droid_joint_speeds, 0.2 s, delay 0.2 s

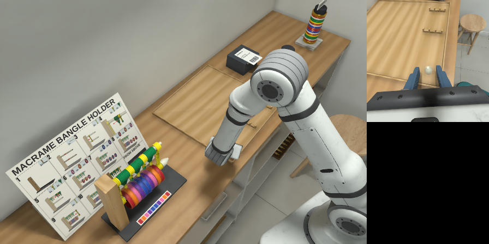R joints -23 38 130 -88 44 -17, 501 15 66, 37 -60 -71, -85 -53 0, 38. Torso joints 518. Base. Camera 15 547 1015, 54 -36 -76, -56 -83 0

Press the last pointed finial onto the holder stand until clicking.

[0.06, 0.24, -0.06, -0.27, 0.04, 0.28, 0.66, 0.000, 0.000, 0.000, 0.00]
